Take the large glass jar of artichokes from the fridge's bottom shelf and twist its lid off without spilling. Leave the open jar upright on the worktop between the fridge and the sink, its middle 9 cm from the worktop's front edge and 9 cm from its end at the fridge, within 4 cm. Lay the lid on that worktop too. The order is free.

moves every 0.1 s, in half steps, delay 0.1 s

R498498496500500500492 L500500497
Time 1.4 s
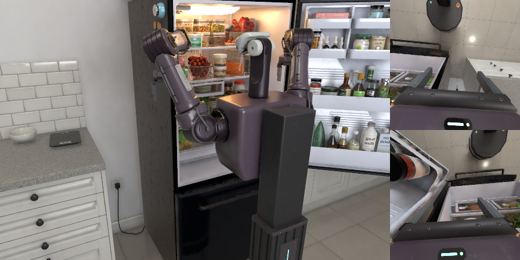C520 R626577660500600500412500453110e610519570 L469583571500600500412500453110e473520495

R498498486497500498500 L496502495500502500500
R494496471490498493500 L492506494500504500500e500500500
R493496445477496488500 L486514492500510500500e496502495
R496494418464496481500 L477522491501514498500e486506495
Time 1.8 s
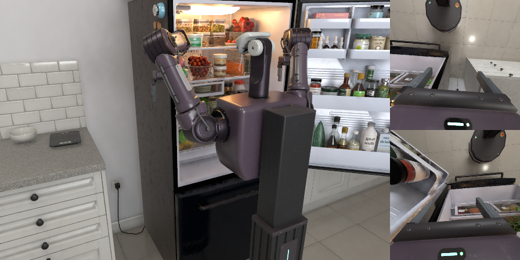C520 R626577654505599491413500451102e606518570 L468584571500600500410499456110e472520494

R510496396452492474500 L471528489501520498500
R522494379437490471500 L467532488500528500500
R535492379427490471500 L472530491502536501500
R546488387421488472500e394566553 L478526493502540501500
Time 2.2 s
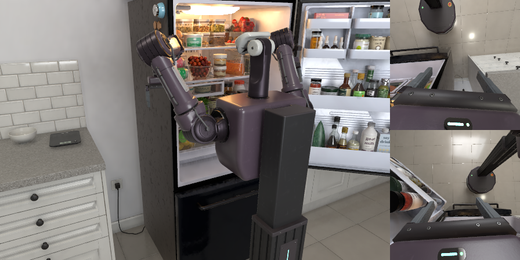C520 R630576630526583451416495447102e585523572 L461591569500600500403500476110e468522492

R548484401416490475500e402586565 L486520495500548500500
R542478416414492479500e415604574 L492514494500554500500e490504503
R525476439419494482500e426620570 L495510496502552501500e481512506
R504478461428496489500e430638561 L495510496500546500500e485510507
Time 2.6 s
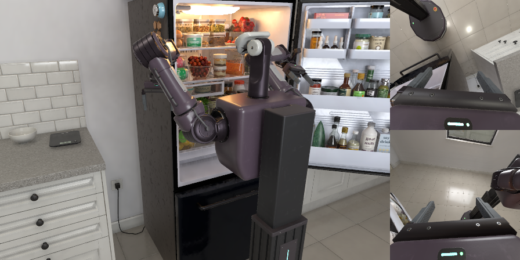C520 R638572612540535415417475450102e566544586 L459595569500600500401500514110e465524491

R492480474435500494500e440648548 L495510494500540500500e498502506
R483482485438502496500e455660537 L496510495500540500500e499502504
R477484498436504500500e471662526 L496508495500542500500e490508507
R470486507433506503500e488656513 L496508495500544500500e488508509
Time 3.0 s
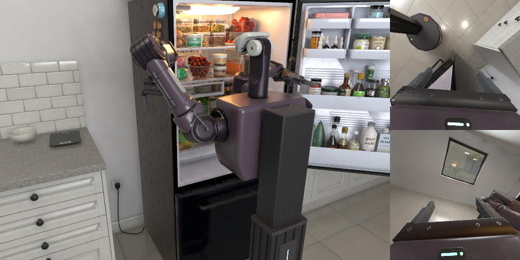C520 R634568610540491409416456468102e555577594 L458597568501600500411500545110e464525491

R461486516430512503500e505656504 L495510496502546501500e492506507
R455484524429516502500e521654495 L495512496502548501500e488510509
R448484534426524503500e541652488 L494510495500552500500e488508509
R439486542423534500500e565648483 L494512495500554500500
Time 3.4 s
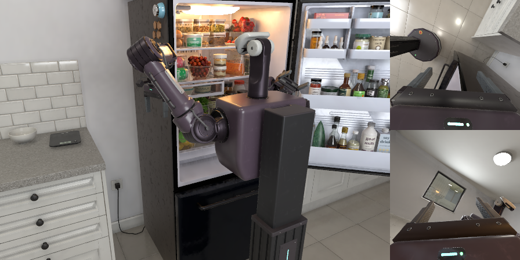C520 R624565615530445422416446506102e559611593 L456600568500600500434500575110e461526490

R434492546428540497500e573622482 L495512496500556500500e490508507
R453500530455528494500e543562489 L496512495502556501500e487512508
R482500511484510495500 L498508496502538501500e494506508
hold
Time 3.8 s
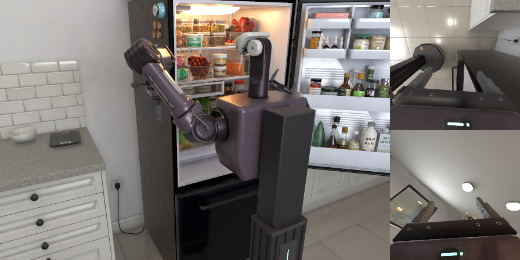C520 R614564623515420442420456540102e569627591 L455603568500600500466500594110e459528490

L500498497500502500500
hold
hold
hold
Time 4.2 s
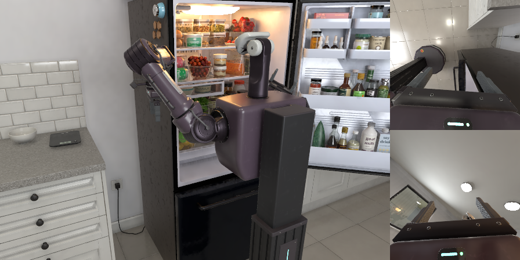C520 R614564622515420442419456540102e569627591 L455602568500600500467500594110e459528490

hold
R501498496
R500498493 L504498495
R502498494501500498500
hold
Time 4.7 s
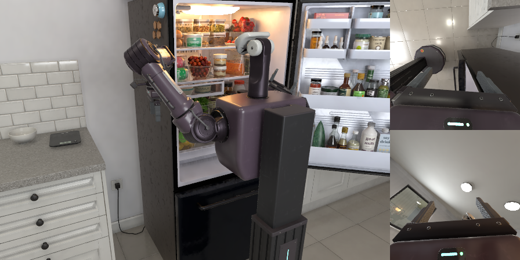C520 R614564622514420442419457540102e569627591 L455602567500600500467500594110e459528490

hold
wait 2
R502498494502500501500
R505496494502502504500
R509496492502504507500e503500502
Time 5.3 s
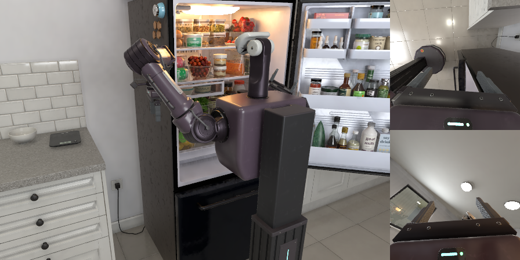C520 R614564622515420441420456540102e569627591 L455602567500600500467500594110e459528490

R511494488504506508500e509506502
R515492486504506511500e512506501
R518492486507508515500e512506501
R519490484507510518500e513508502
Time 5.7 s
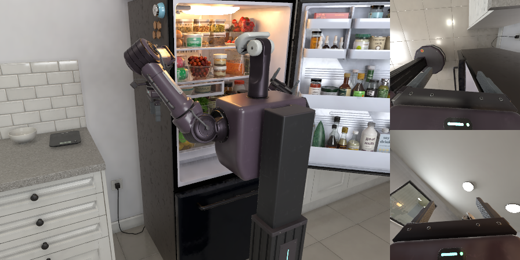C520 R617563620518423438425449542102e571629591 L455602567500600500467500594110e459528490

R520488483506510519500e515508503
R522488484505508521500e518510503
R525486483503508522500e520510503
R525482486503508527500e520510503
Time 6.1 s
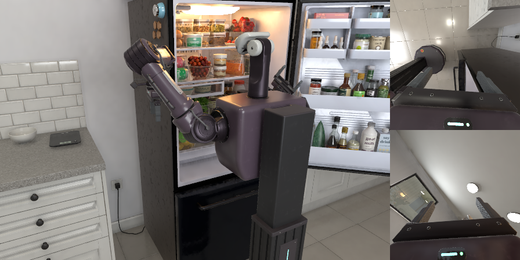C520 R621561617524429433437437545102e576631592 L455602567500600500467500594110e459528490

R526480489500508527500e522510501
R523478492496506529500e522512501
R522476497492504531500e524512501
R519474504487502530500e527512500
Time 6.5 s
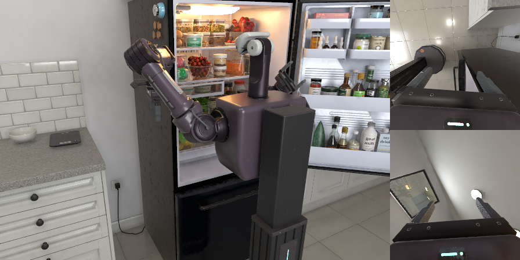C520 R626557616535435433455425548102e582635592 L455602567500600500467500594110e459528490

R514470511481502529500e530512500
R508466516474500528500e531512498
R501466523468500526500e532512497
R493464530462502524500e534512498 L501500496
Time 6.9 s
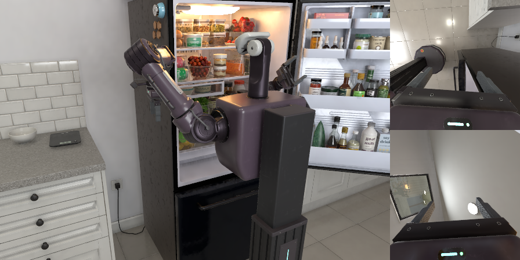C520 R629550619549434443472426561102e590638592 L455602567500600500467500594110e459527490

R484464538456502520500e537514497
R473466547450504513500
R459468552445506507500
R448474556439508502500
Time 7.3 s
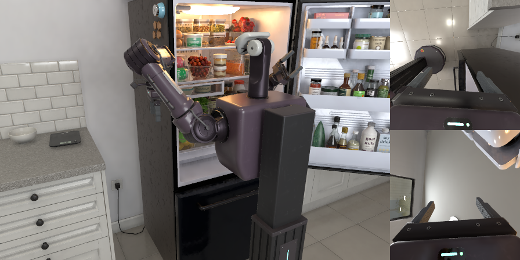C520 R624542629557425466482448584102e599640591 L455602567500600500467500594110e459528490

R436482560435512494500
R424490563433516486500
R415502564434518478500e543506492
R406514563434520471500e545504493
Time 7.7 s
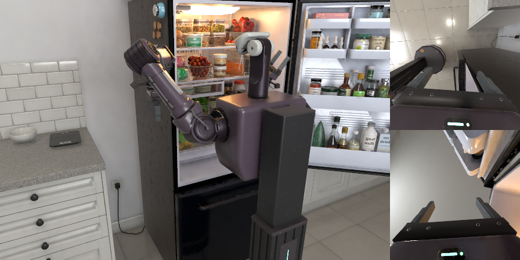C520 R609539643550414501491496599102e608643589 L455602567500600500467500594110e459528490

R400528561435524464500e542504491
R397542556438526456500e540502490
R394556549441526452500e540500490
R396568543445526447500e537500490
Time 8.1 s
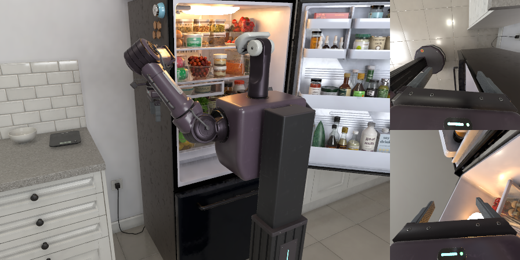C520 R586547657528412538515543589102e617643587 L455602567500600500467500594110e459528490

R401578536450526443500e534500491
R407588528455524440500e534498491
R413596520461522439500e533498489
R422598512464518438500e530496493
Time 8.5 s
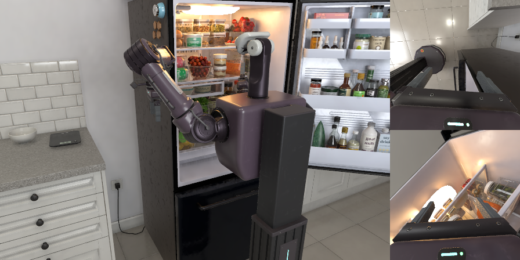C520 R564566665502425566553557563102e625643584 L455602567500600500467500594110e459528490

R434600506468516439500e529496491
R443598500474514441500e526496492
R449596495476510445500e522494494
R459590492481508449500e519494494
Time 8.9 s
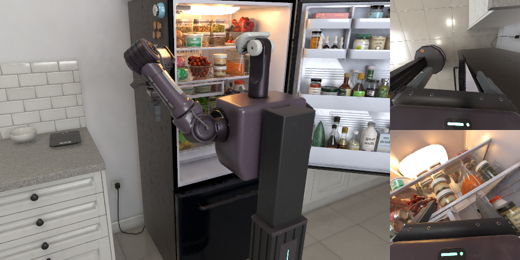C520 R550588666481446582582538543102e631642582 L455602567500600500467500594110e459528490

R468582489484506454500e516496495
R475572487485506459500e514496498
R480562487488504466500
R486550489491502471500
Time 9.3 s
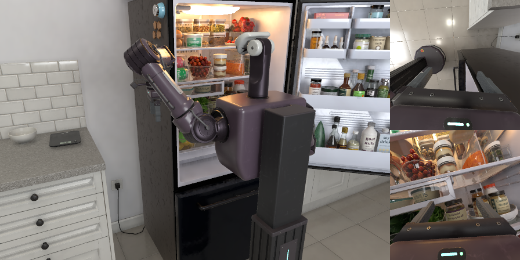C520 R543606664471465589593513535102e634641581 L455602567500600500467500594110e459528490

R493538490494500478500
R496524492495500486500
R496512495498500493500
hold
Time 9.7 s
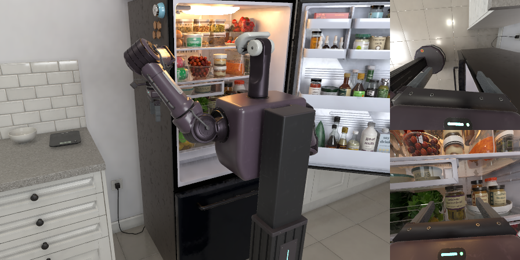C520 R541614663467474591594501535102e636641580 L455602567500600500467500594110e459528490

hold
hold
hold
R502496504498498499500
R500496510492496497500
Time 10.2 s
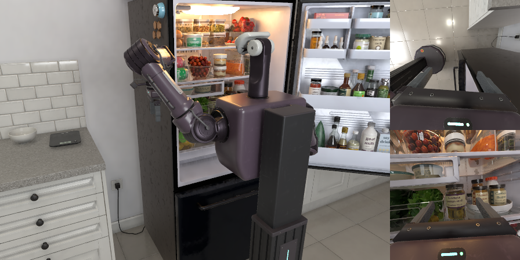C520 R540614663466475591594500535102e636640581 L455602567500600500467500594110e459528490

R499494519488494493500
R495492526483490493500
R493490537482488491500
R491492543480488490500
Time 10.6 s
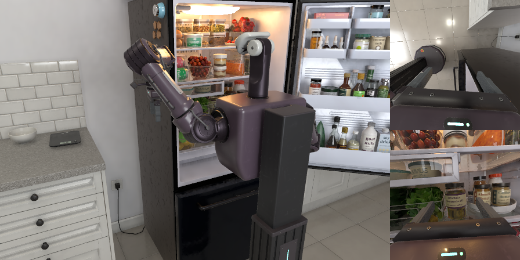C520 R539613668460486591591500540102e640634584 L455602567500600500467500594110e459528490

R488494546482490491500
R484494548485492494500
R478496551491494496500
R472498551
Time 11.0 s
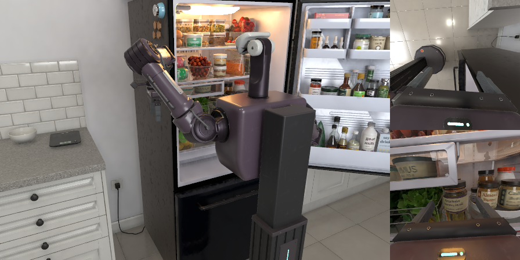C520 R536612679454499589589500546102e638631589 L455602567500600500467500594110e459528490

R469498552
R469498549
R472498544
R477498538
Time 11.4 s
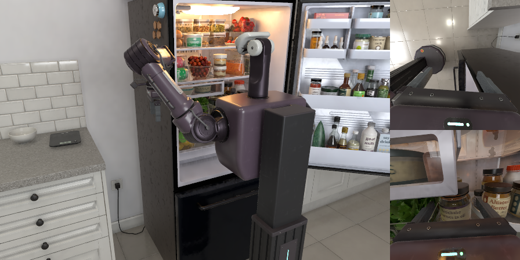C520 R530612691453500588588500547102e628631594 L455602567500600500467500594110e459528490

R483498530
R489498522
R492498514
R495498506
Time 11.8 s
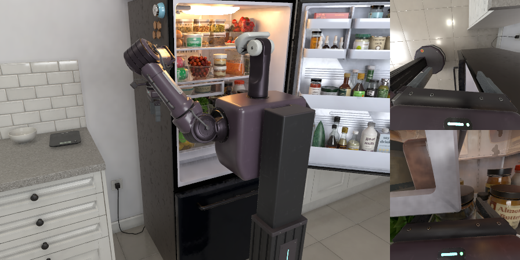C520 R526612698453500588588500547102e623630597 L455602567500600500467500594110e459528490

R498498503
hold
hold
R500498500500500500460
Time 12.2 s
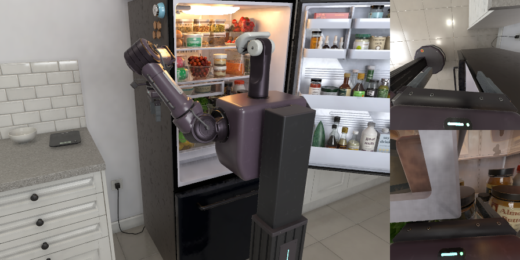C520 R526612699452500588588500548102e623630597 L455602567500600500467500594110e459528490

R500498500500500500460
R500498500500502500460
R501498498502502501460
R501498498502502501460
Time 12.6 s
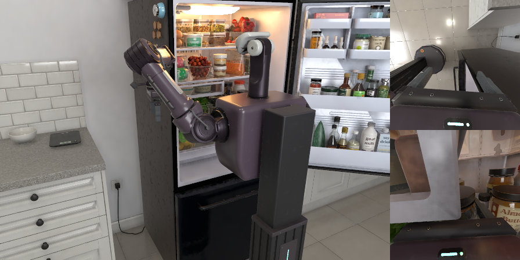C520 R526612699452500588588500548083e623630597 L455602567500600500467500594110e459528490

R500498500500502500490
R500498500500502500490
R501498498502502501490
hold
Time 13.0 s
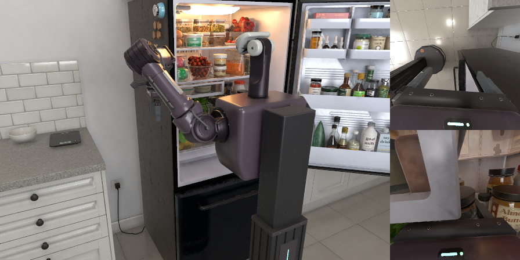C520 R526612699452500588588500548083e623630597 L455602567500600500467500594110e459528490

hold
hold
hold
hold
L501500498500504500500
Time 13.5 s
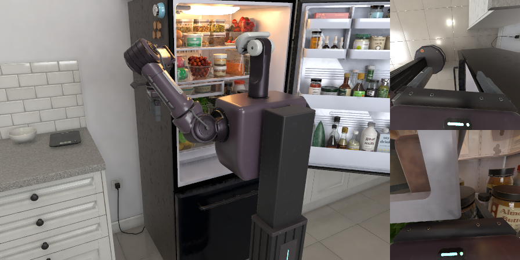C520 R526612699452500588588500548083e623630597 L455602567500600500467500594110e459528490

R500496500 L501502498500510500500
R501494498 L500504497500516500500
R502492494 L500506497500524500500
R507492488 L500506497500530500500e494506508
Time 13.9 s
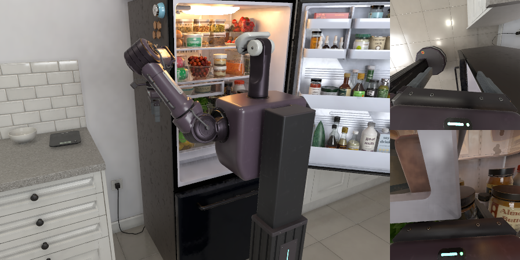C520 R526612699453500588588500547083e623630597 L455603567500600500476500597110e459528490

R512490477500500500500 L501506496500534500500
R519490464 L501508496502536501500e491508508
R522490457 L502508494502536501500
R523488455 L502508494500536500500
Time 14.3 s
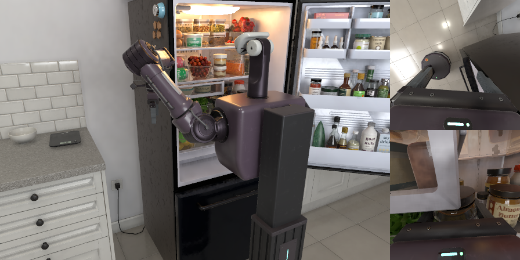C520 R529612693453501588588500547083e629631594 L455605568500600500502500600110e458529490

R523488455 L501508496500536500500e495504514
R526490455 L500510497500536500500e488510513
R526492452 L498510496500534500500e492508511
R528490449 L498508496500534500500
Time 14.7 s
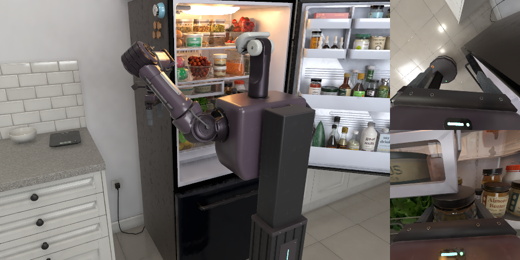C520 R534612684453501588588500547083e638630590 L455607568500600500530500595110e456530491

R531490441 L501508496500536500500
R532490434 L501508496502536501500e494508508
R523492428502496501500 L501508496502536501500e486514509
R505498422502490501500 L498510496500536500500
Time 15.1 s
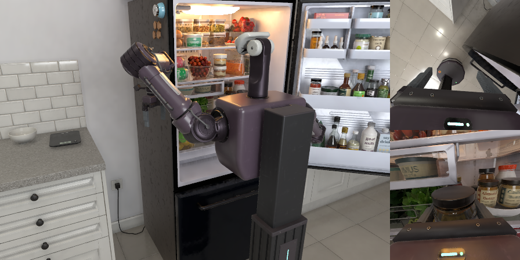C520 R540612670452501588588500548083e649626585 L455609567500600500555500584110e455532491

R486504418502486501500 L497510498500534500500
R464512411502480501500 L498508496500534500500
R448516405502474501500 L501508496500536500500e495506506
R441518402502470501500 L500508497500536500500e487512508
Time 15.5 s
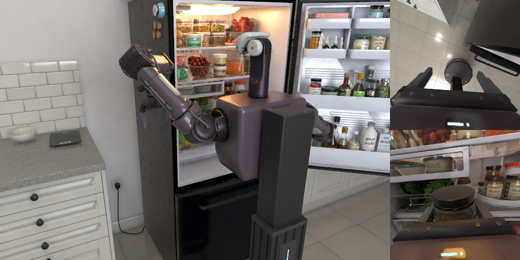C520 R536615652441501581581500559083e653626581 L454612567500600500575501566110e454532491

R438520402502470501500 L498510496500536500500
R436522401502470501500 L498508496500536500500
R438524399500470500500 L501508496500534500500
R440522399500468500500 L501508496500534500500
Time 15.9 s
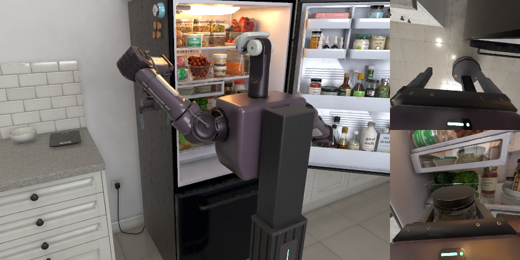C520 R522621631425500566566500575083e650631579 L454614567500600499591500542110e453533492

R440522399500468500500 L501508498501534498500e494508505
R441522402500470500500 L501506498503528500500e488514506
R441524402500470500500 L500504497502522501500
R442524400502470501500 L501502496500516500500
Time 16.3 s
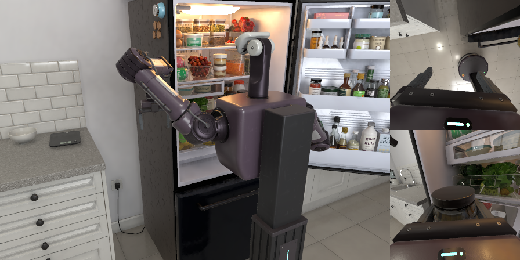C520 R508627610411500546546500589083e645637577 L454616567500600500598500520110e451535492

R442524400502470501500 L502500497500508500500
R437520406500470500500
R433516416500472500500
R425512430501476498500 L501500498500500500500
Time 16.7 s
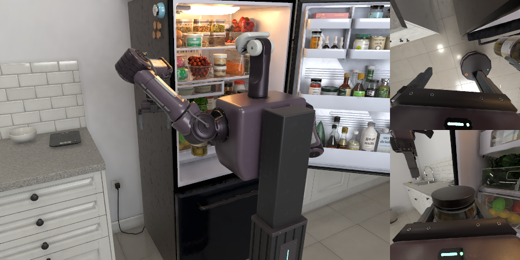C520 R494633589403499526526500597083e635644577 L454616567500600500599500514110e451535492

R415508440501478498500
R408502449500482500500
R405500457500482500500
R405500460500482500500
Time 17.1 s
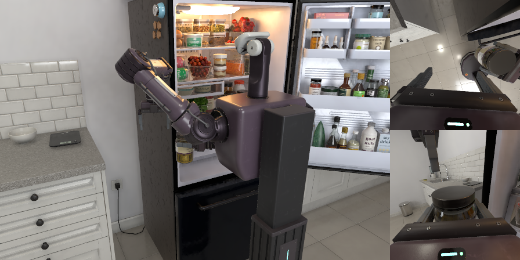C520 R474635577401500510510500599083e616649578 L454616567500600500599500514110e451535492

R407500461498484499500
R416498465498486499500
R431496472500488500500
R453496480501492498500
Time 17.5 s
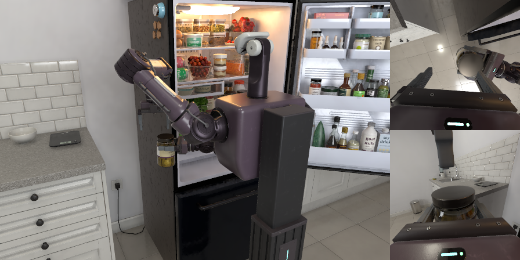C520 R454636569400500498498500600083e597649579 L453616567500600500599500514110e451535492

R472494487500494500500e465496497
R489494494
R500494500
hold
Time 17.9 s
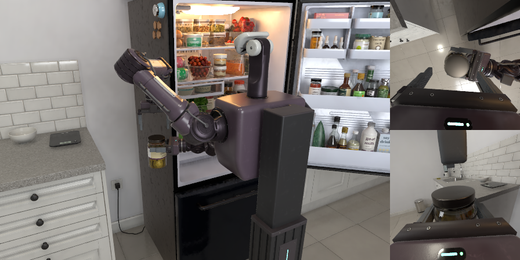C520 R448637567400500494494500600083e592649579 L454616567500600500599500514110e451535492

hold
hold
hold
hold
